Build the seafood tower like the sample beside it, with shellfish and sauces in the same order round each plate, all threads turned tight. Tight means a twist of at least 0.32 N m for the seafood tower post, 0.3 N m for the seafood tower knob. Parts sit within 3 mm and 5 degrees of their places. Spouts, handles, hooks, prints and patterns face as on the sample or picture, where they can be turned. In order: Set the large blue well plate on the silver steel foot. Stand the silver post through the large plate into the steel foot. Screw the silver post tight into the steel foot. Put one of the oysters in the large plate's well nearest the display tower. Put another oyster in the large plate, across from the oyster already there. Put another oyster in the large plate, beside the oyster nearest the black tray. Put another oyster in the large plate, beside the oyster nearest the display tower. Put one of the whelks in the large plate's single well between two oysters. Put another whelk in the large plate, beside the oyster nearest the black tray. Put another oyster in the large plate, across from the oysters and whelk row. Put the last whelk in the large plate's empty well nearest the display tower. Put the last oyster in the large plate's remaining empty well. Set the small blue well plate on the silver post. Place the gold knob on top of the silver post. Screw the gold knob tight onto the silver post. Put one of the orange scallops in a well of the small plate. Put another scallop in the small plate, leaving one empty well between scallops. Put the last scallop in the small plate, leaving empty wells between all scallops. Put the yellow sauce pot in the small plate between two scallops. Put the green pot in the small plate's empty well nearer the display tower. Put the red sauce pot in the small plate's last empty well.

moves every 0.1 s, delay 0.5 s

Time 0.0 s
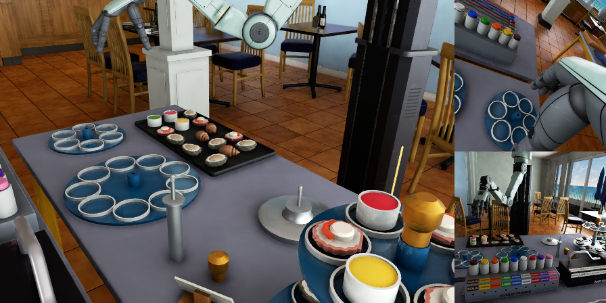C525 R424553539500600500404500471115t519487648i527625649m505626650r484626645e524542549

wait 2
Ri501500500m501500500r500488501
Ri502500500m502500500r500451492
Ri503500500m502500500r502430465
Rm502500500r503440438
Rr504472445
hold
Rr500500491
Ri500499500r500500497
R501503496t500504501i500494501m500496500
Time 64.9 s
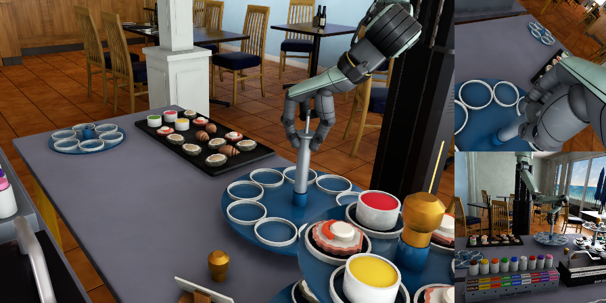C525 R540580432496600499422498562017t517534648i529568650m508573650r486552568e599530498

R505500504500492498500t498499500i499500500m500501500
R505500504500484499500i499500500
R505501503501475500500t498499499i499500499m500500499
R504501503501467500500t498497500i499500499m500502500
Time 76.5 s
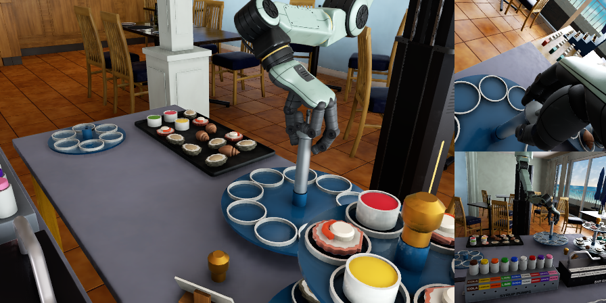C525 R542580433500600499585500447032t520531649i531581650m508582650r486548580e574526509

hold
R500500500t499501499
Rt498501499
Rt499501500i500498500m500497500
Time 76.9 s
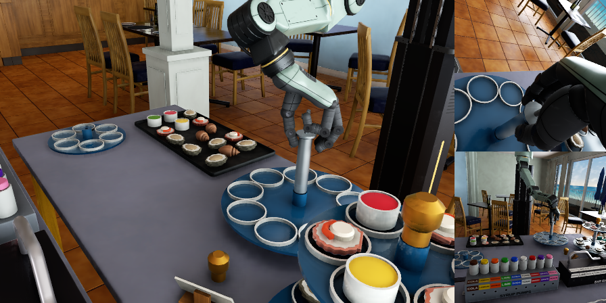C525 R542580433500600500599500485032t520530649i531581650m508582650r486548580e568512497

R500500500500502500500t499500500i500495500m500494500
R500500500500505500500
R500500500500507500500i500495500m500494500
R500500500500511500500i500495500m500494500
R500500500500520500500i500495500m500494500
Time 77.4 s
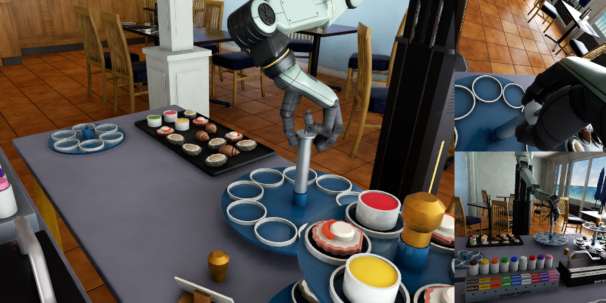C525 R542580434500600500600500495032t520530648i531581650m508582650r486548580e566508494

R500500500500528500500i500495500m500499499
R500500501500532500500i500495500
R500500501499535500500t501500500i500495500
R499501501499537500500t501511498i499496498m500492498r500500499
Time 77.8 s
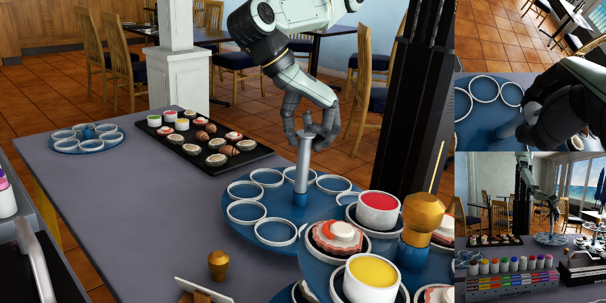C525 R542580433500600500599500486026t520530649i531575650m508575650r486548580e567510496

R499501500500538500500t503525493i497490495m499485494r500500497
R498501500500540500500t504537487i496485493m498479491r500500496
R498500500499540500500t504536486i497484493m498478489
R499500500500539501500i497483493r500500496
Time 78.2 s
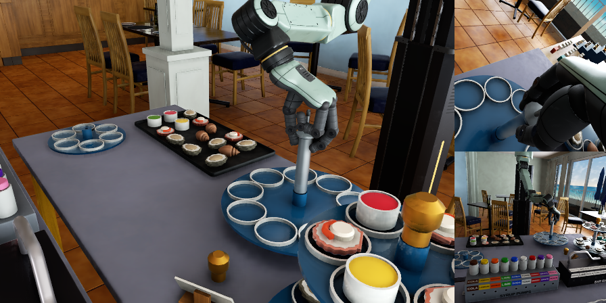C525 R542580433500600500584500445023t519530649i531570650m508574650r486548580e572523506

R498500501500538501500m500477490
R498500501500535501500t503534487m500477489r500501497
R499500501501533501500r500501497
R499500502501533500500
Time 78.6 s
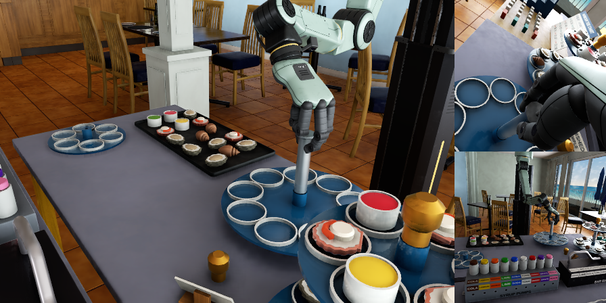C525 R542580433501600500538500407017t520535648i530568649m507574650r486548576e583536519

R499500503501532500500m495475488r500501497
R500500503501532500500
R500500503501532500500
R500500503501532500500r500501498
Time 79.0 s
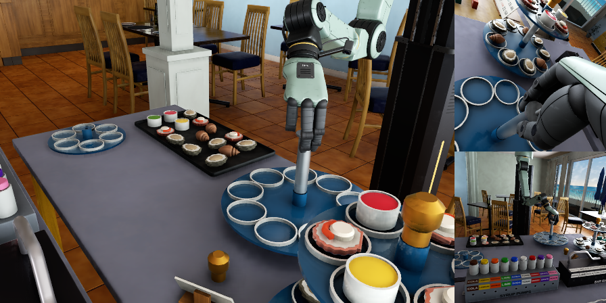C525 R542580433500600499483499402017t520535648i531568649m511575651r486549573e595544527

R500500504502532499500
R500500504502532499500
R501500504502533500500
R501500505502536499500
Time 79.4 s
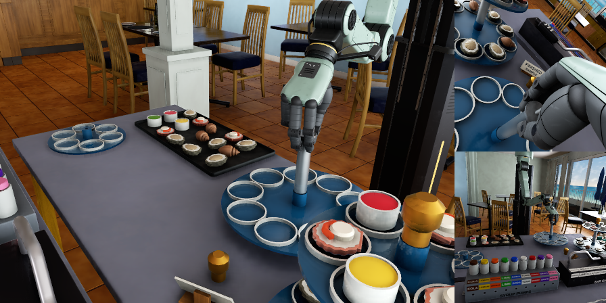C525 R542580432500600498438498422017t520536648i531569649m511575651r486550569e602546530

R501501505501537499500
R502501505501538499500
R503500505502540498500
R503500505502541498500
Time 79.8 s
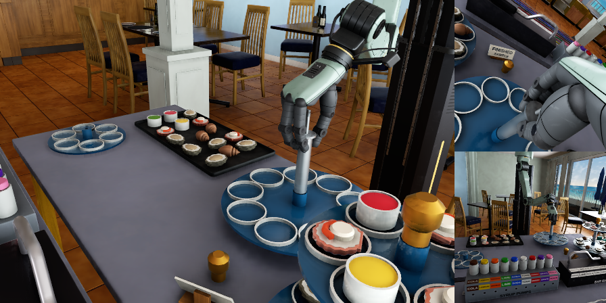C525 R541580432499600498408499461017t520536648i531569649m511575651r486551568e605545525

R503500505501535499500
R504500505501526499500
R504500504501515498500
hold
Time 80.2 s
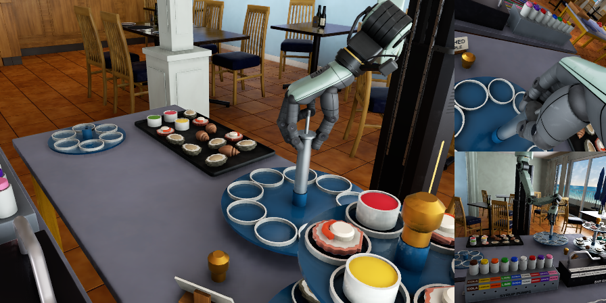C525 R541580432499600498401499517017t521536648i531569650m511575651r486551568e604541514

Ri497483493m496475487r500501500
hold
R501499501500500500500
Rt501533487i495485494
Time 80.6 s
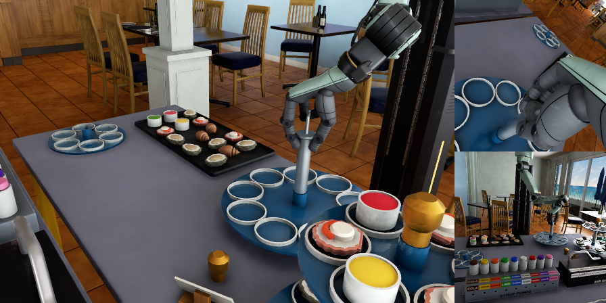C525 R541580433498600499420499560017t521535648i531569650m511575651r486551568e600531500

hold
hold
R500500501500500500500
hold
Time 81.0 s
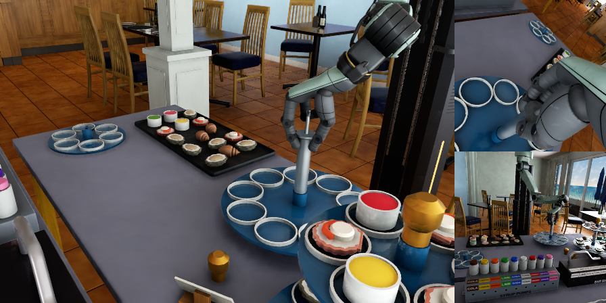C525 R541580433498600499421499562016t521535648i533568649m509574651r486552567e599530498

R501499501
hold
hold
R500500501500500500500
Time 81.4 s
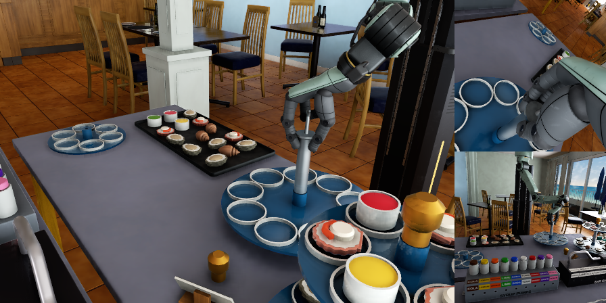C525 R540580432498600499421499562017t520535648i531568649m509574650r486552567e599530498

hold
hold
hold
R503500502500498498500t500521494i498491497m499485494
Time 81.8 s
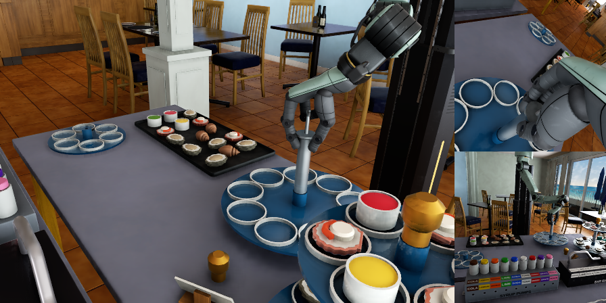C525 R540580432497600499421498562017t520535648i531568649m509574650r486552567e599530498

R505500504501496497500t500504499i500498499m500497499
R505500504501495498500t500499500i500500499m500501500
R505500504500492499500i499500500
R505500504500484499500t498499500i499500500
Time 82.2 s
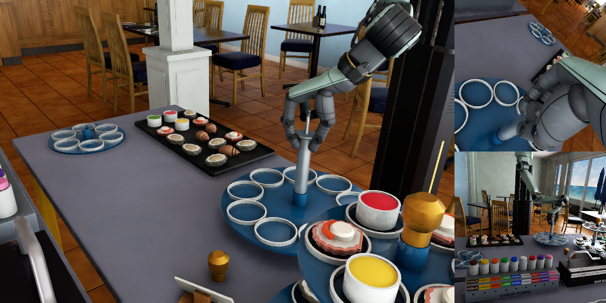C525 R540580432497600499421498562017t520535648i531568649m509574650r486552567e599530498

R504500503501476500500i499500500m500500499
R502501503501468500500t498496500i499501499m500503499
R502502502500461499500t499495500i499506499m500507499r500498505
R502501501500460500500t499496500i499508498m499506499r500497508
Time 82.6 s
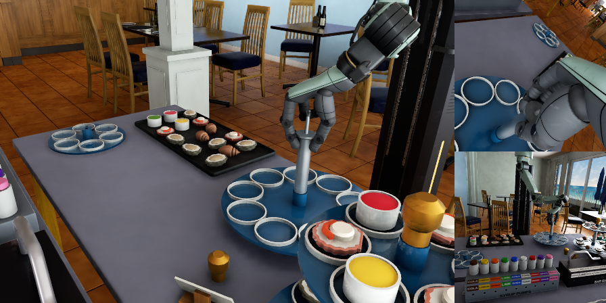C525 R541580433499600500418500557020t522534648i532571650m509576651r486552567e600531499

R501500501500462500500t500500501i499507499m499502500r500497508
R500500500500463500500r500499506
R500501499499465500500t500502500i500500501r500500504
R500501500499466500500r500500503
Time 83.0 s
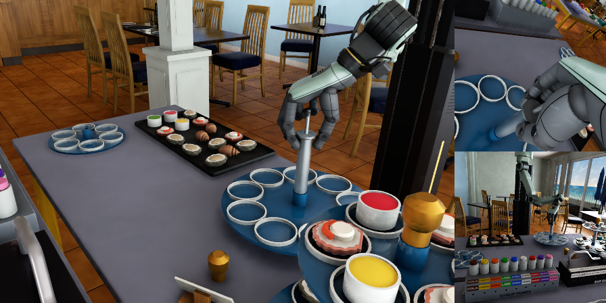C525 R541580433499600500404499527024t520532648i531575651m509577650r486552567e603537508

R500500501499467500500
R500499500499468500500
R500500500500468500500i500499500
R500500500500468500500
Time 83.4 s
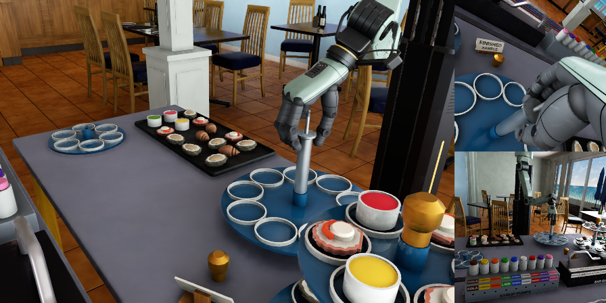C525 R542580433500600501407500462033t520530649i530583649m508582650r486548577e605544522

R500500500499468500500
R500500500499468499500
R500500500500467499500
R500500500500465500500
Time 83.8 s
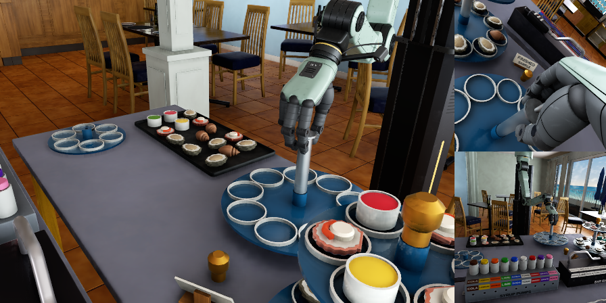C525 R542580433500600500437500422032t520531648i530582650m508582650r486548579e603546529

R499500500500464500500
R499500500501463499500
R500499500501462499500
R500499500500461499500
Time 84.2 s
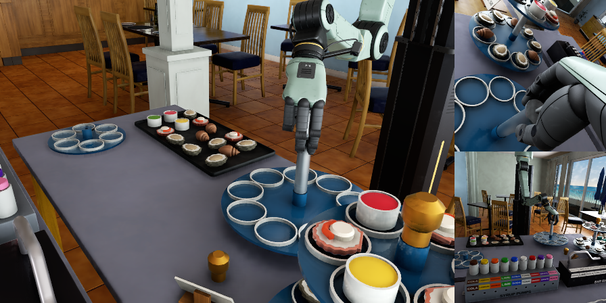C525 R542580433499600500482500402031t520531648i530581650m508582650r486548579e598545528

R500500500500460499500
R500499500501461500500
R500499499501464500500
R501499499501466500500
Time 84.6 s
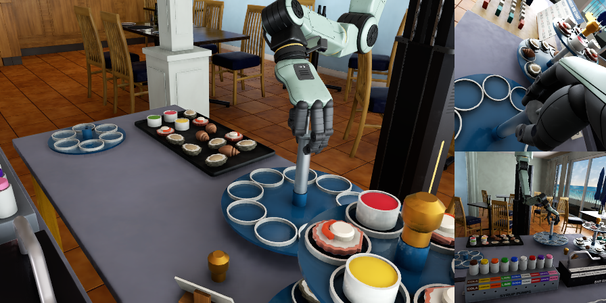C525 R542581434499600500537500407031t520531648i530581650m508582650r486548579e587539522

R501499500501468500500
R500499500500472500500
R500499500500477500500
R500499500501487500500t499501500
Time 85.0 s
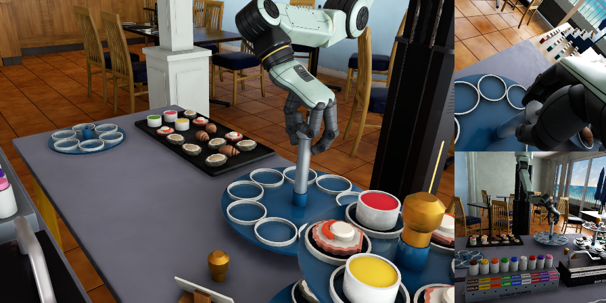C525 R542581433499600499583500444031t520531648i530581650m508582650r486548579e575527510

hold
Rt498501500
R501500501500500500500
hold
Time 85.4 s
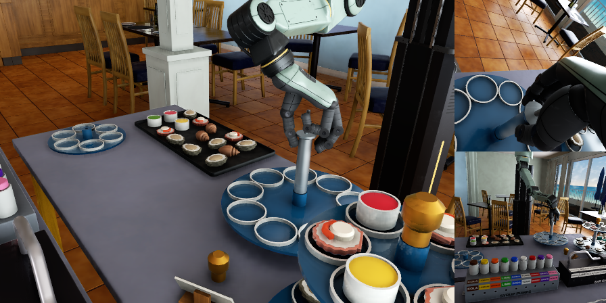C525 R542580433500600499599500488032t520530648i530581650m508582650r486548579e568513498

R500500500t499500500i500498500m500498500
R500500499500502500500t500501500i500495500m500495500
R500500499500504500500m500495500
R500500500500506500500t500501500i500495500m500495500
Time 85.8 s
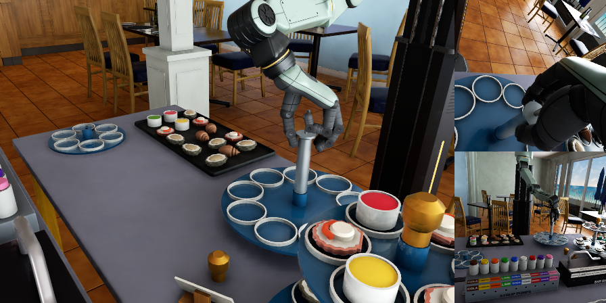C525 R542580434500600500600500495032t520530649i530581650m508582650r486548579e566508494

R500500500500510500500i500495500m500495500
R500500500500518500500i500495500m500495500
R500500501500526500500i500495500m500495500
R500500501500532500500i500495500m500494500
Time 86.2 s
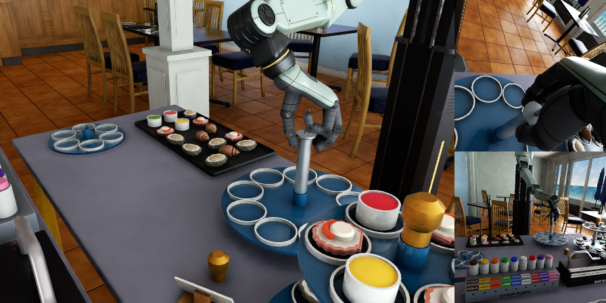C525 R542580433500600500600500493029t519530649i530578650m508579650r486548579e566508494

R500501501499535500500t501508499i500498499m500496498
R499501501499536500500t503523494i499492497m499490495r500501498
R499501501500539500500t505536488i498486494m499484491r500500496
R500501501500541500500t505538485i497483493m499480489
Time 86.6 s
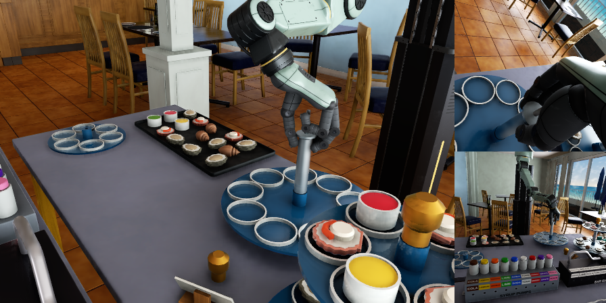C525 R542580433500600500596500471024t519530649i530572650m508573650r486548579e568514499

R500500501500541501500t505538485i496482492m499478489r500500497
R500500501500539501500r500500497
R500500501500538501500r500500497
R500500502500536500500r500501497
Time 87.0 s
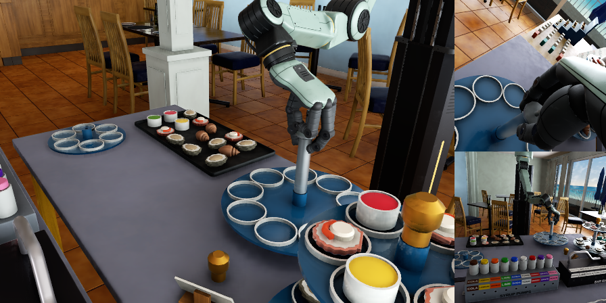C525 R542580433500600500567500426019t519533648i531570650m508573651r486549578e576529512

R500500502500534500500t505536486r500501497
R500500502501533501500
R500500502501533501500i497480492r500501497
R500500502501532500500
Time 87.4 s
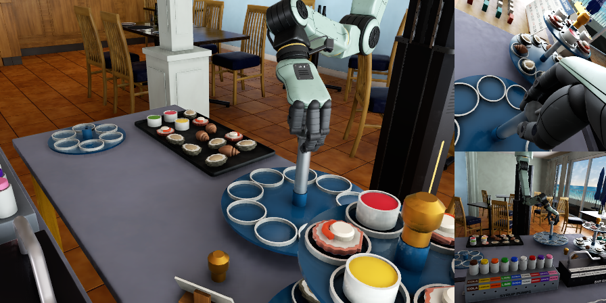C525 R542580433500600500512500401018t519535648i530570650m508573650r486549574e589540523

R501500503501532500500
R501500503501532500500m499476488r500502498
R501500503502532500500
R502500503502533500500
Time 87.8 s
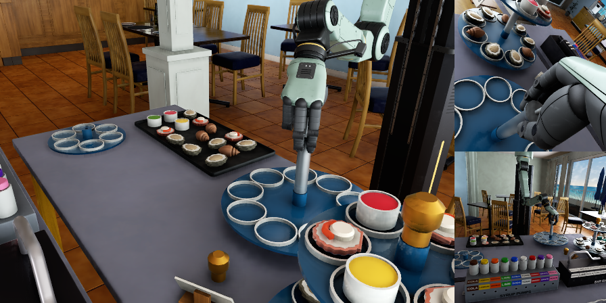C525 R542581433500600499461499408018t519535648i530571650m508574650r486550570e599545529

R502500502501533500500i495481492m493477489
R502500502501535499500
R502500503501537499500m494475487
R502500503502538499500
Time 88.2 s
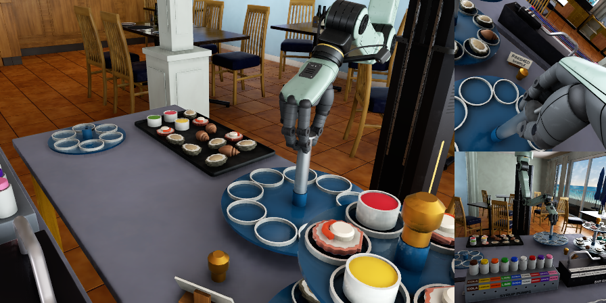C525 R541581433500600498422499437018t519535648i532570650m512574651r486552568e604546529

R502500504502540499500
R502500504501541499500i497478491m506482491
R503500503501536499500
R503500503501528499500
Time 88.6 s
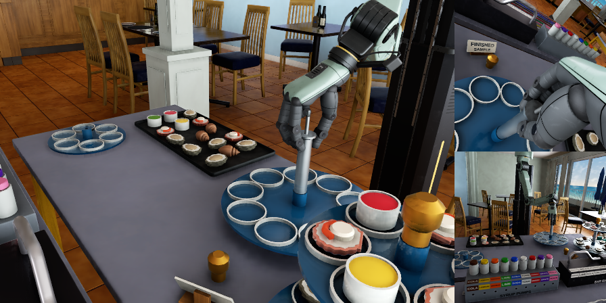C525 R541581433499600498402499478017t520536648i531571650m508574651r486552567e605544521

R502500502501517499500t501534486
hold
hold
R501499501500500500500
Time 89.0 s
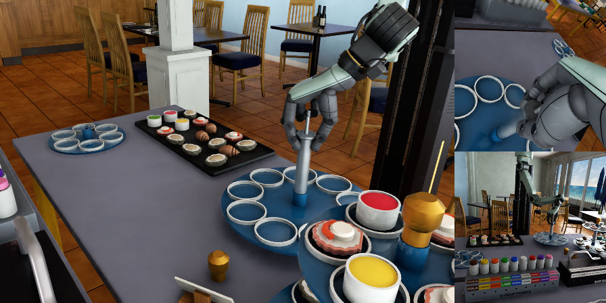C525 R541581433499600499410499543015t521536648i532571650m503570649r486552567e602536506

hold
hold
Rt500534486i493478491
hold
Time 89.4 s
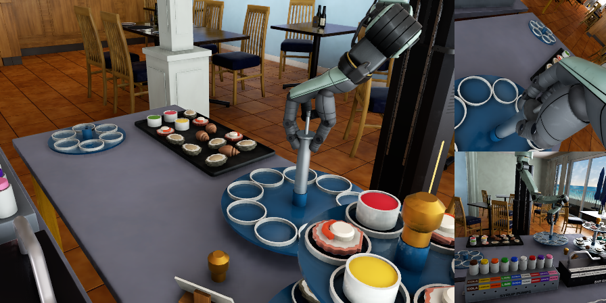C525 R541581433499600500421499561016t522536648i534571650m506571650r486552567e600530498

R501499501500499499500t499518494i496489496m501490495
R502500501500498499500t501500500i501500500m500499500
R502500502500496499500m500501500
R502500502500494499500t500499500i501500500
R502500501500489499500i499500500m500501500
R501500501500480499500t499499500
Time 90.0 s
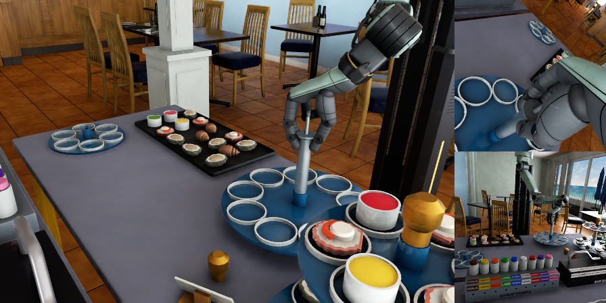C525 R541581433498600500421499561016t521536648i533571650m506571650r486552567e600530498

R501501501500471500500t499495500i499504499m500505500r500500501
R501501500500464500500t498494500i498508498m501510499r500498505
R501501499500460500500t498496500i497508498m502510499r500496508
R500500500500461500500t498500500i497506499m502505500r500497508
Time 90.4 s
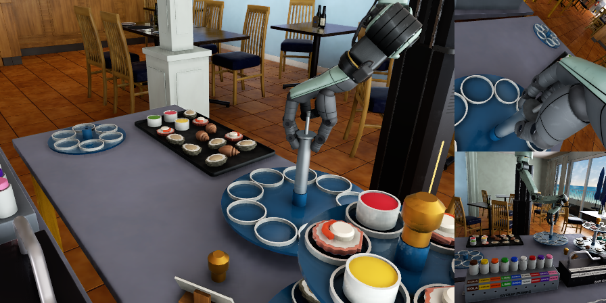C525 R542580433499600500417499555020t523534648i535574651m506573650r486552567e600531500

R499500500500463500500i498501501m501500501r500499507
R499500500499464500500t499502500i499498501r500500505
R500500500499466500500
R500500500499467501500
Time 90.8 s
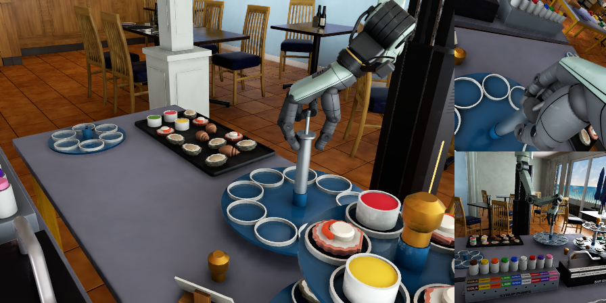C525 R542581433500600500401500511031t521530648i533580649m506580649r486551570e603539511

R499500500500468500500
R499500500500468500500
R499500500499468500500
R500501501500468500500
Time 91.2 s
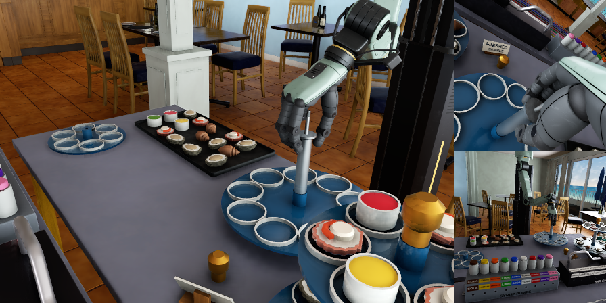C525 R542581433500600500407500462033t520530648i531583650m508582650r486549578e605545524

R500500501500468499500
R500500500500468499500
R499500499500467500500
R499501500500465499500
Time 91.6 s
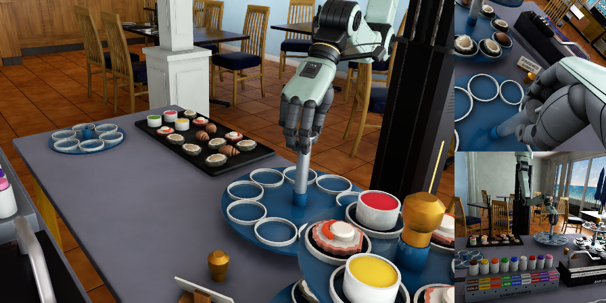C525 R542580433499600500442500418031t520531648i530581650m508581650r486549579e603546529

R499500500500463499500
R499500500501462499500
R500500500501461499500
R500499500500461500500
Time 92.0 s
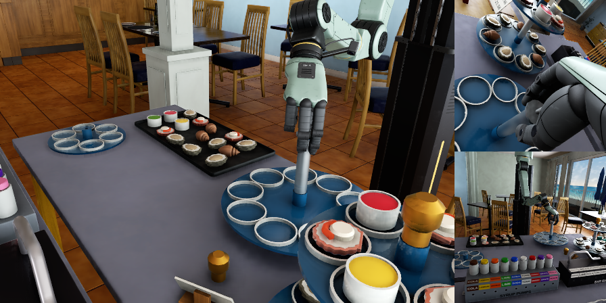C525 R542581433499600500489500401031t520531648i530581650m508581650r486549579e597544528

R500499500501461500500
R500500500501462500500
R500499500501465499500
R500499500501467500500
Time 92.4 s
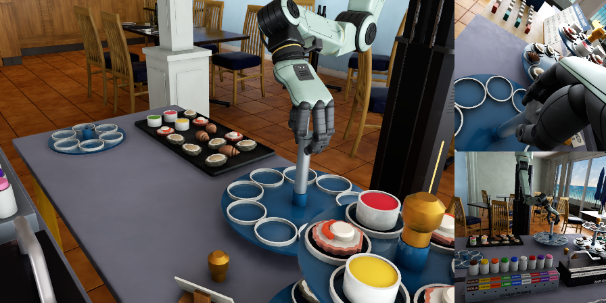C525 R542581433499600500545500410031t520531648i530581650m508581650r486549579e585538520

R500499500501470500500
R501499500501474500500
R501499500500482500500
R500499500500492500500t498501500
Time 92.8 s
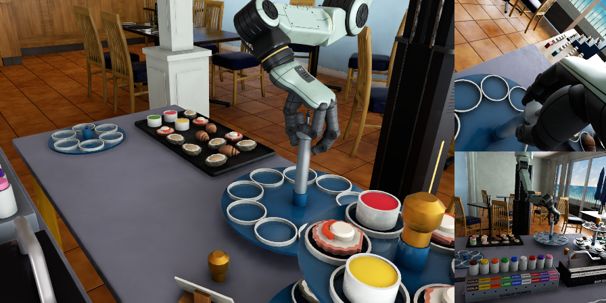C525 R542581433499600499587500451031t520531648i530581650m508581650r486549579e574525508

hold
hold
hold
R500500500500502501500t499500500i500497500m501496500
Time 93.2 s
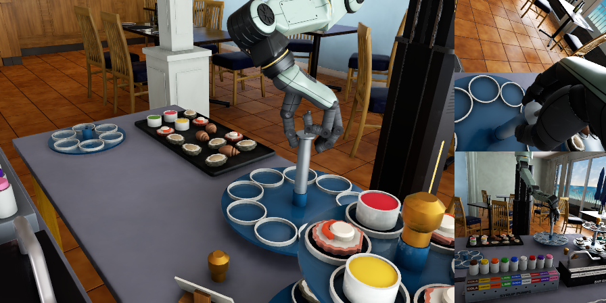C525 R542581433500600499600500491032t521530649i530581650m508581650r486549579e567511496

R500501500500504501500i500495500m501494500
R500501500500507500500m500494500
R500500500500510500500i500495500m500494500
R500500500500518500500i500495500m500494500
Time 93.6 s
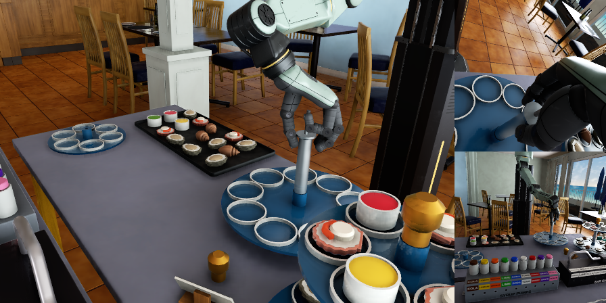C525 R542580434500600499600500495032t520530649i530581650m508581650r486549579e566508494

R500500500500526500500i500495500m500494500
R500500501500532499500i500495500m500499499
R500500501499535500500t501501500i500495500
R499501501499536500500t501501500i500495500
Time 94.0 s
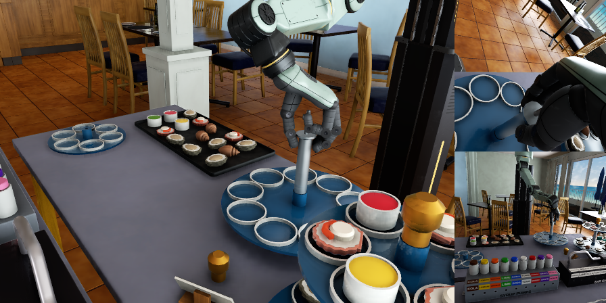C525 R542581433499600499599500489027t519530649i530577650m508576650r486549579e567510496

R499501501500538500500t502509499i500497499m499494498
R499501500500540500500t502523494i498491496m499487495r500500497
R498501500499539500500t504535488i497485493m498480491
R498500500499538500500t504537485i497483492m498478489r500500496
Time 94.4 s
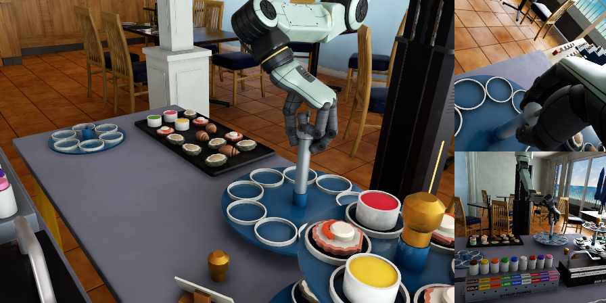C525 R542580433500600500585500448024t518529649i531571650m509573651r486549579e572522505

R499500501500538501500i497483493m499477489r500500497
R498500501500536501500r500500497
R499500501500534501500t503534486m499476489r500500497
R499500502501533500500r500501497
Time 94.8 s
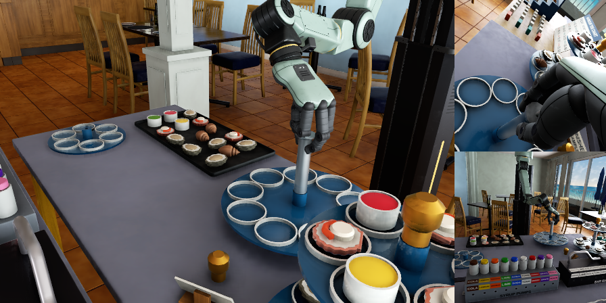C525 R543581433500600500542500409018t520534648i531568649m508574651r486549578e583536518

R499500502501532500500
R498500503501532501500m501475488r500501497
R498500503501532500500
R498500503502533500500t504533487i496483493r500501497
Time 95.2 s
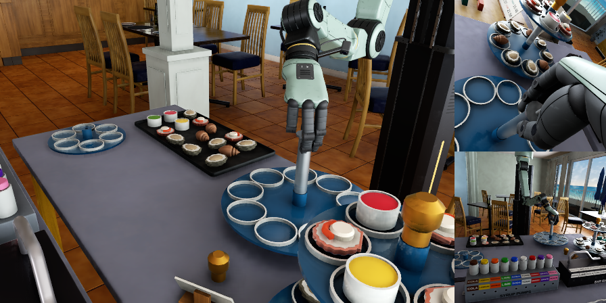C525 R542581433500600499487499401016t520536648i532567649m511575651r486549574e594543527

R498499504502533500500
R499500504502533500500
R499500504502534500500t503533487i494483492m507477488r500501499
R499500505502535500500
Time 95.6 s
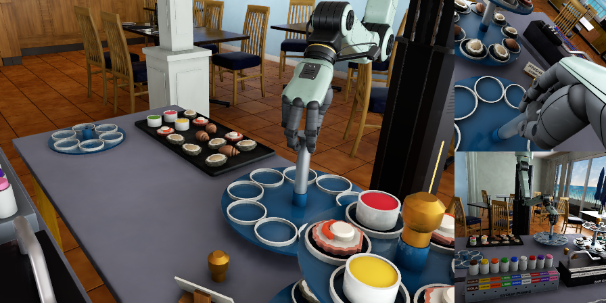C525 R543581432500600498441499419013t519537647i532567649m500573650r486550570e602546530

R499500506502537500500
R500500507502539499500i496482492m507475487
R502500507502542498500
R504500506501543498500t508532488i497483493
